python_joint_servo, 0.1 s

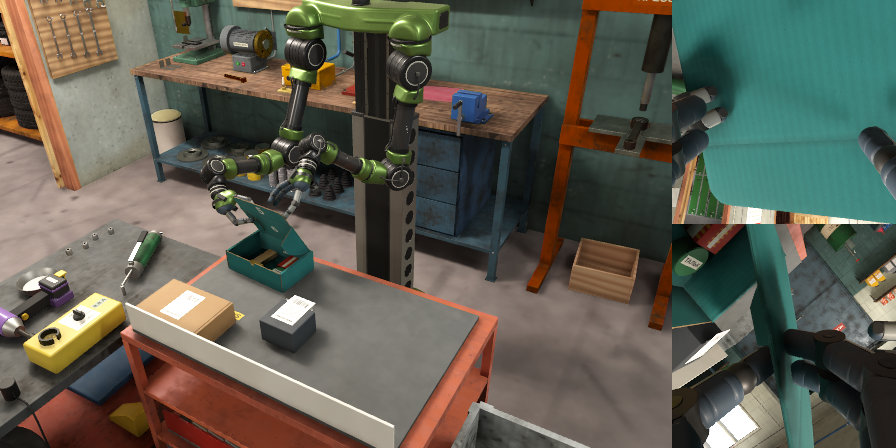R joints 8 14 89 49 -78 -135, 583 -77 1003, -11 96 -27, -82 7 57, 2, tips 0 -11 144, 12 7 143, -12 9 145. L joints -33 1 124 -44 -85 -81, 548 20 1052, 63 -33 -71, 47 88 1, 96, tips 0 57 146, 12 -56 147, -12 -56 147. Torso joints 674. Base. Camera 1722 1177 1968, -67 -53 -52, -60 80 -4
right.servo_j([0.136, 0.252, 1.554, 0.858, -1.367, -2.363])
right.gripper.move(0.002)
right.move_thumb(0.000, -0.011, 0.144)
right.move_index(0.012, 0.007, 0.143)
right.move_middle(-0.012, 0.009, 0.145)
left.servo_j([-0.574, 0.025, 2.162, -0.766, -1.478, -1.417])
left.gripper.move(0.096)
left.move_thumb(0.000, 0.057, 0.146)
left.move_index(0.012, -0.056, 0.147)
left.move_middle(-0.012, -0.056, 0.147)
torso.move(0.674)
base.move(0.000, 0.000, 0.000)

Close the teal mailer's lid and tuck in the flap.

right.servo_j([0.138, 0.253, 1.549, 0.860, -1.365, -2.369])
right.gripper.move(0.000)
right.move_thumb(0.000, 0.008, 0.134)
right.move_index(0.012, -0.015, 0.129)
right.move_middle(-0.012, -0.011, 0.134)
left.servo_j([-0.686, -0.048, 2.085, -0.985, -1.061, -1.582])
left.gripper.move(0.105)
left.move_thumb(0.000, 0.062, 0.146)
left.move_index(0.012, -0.061, 0.147)
left.move_middle(-0.012, -0.061, 0.147)
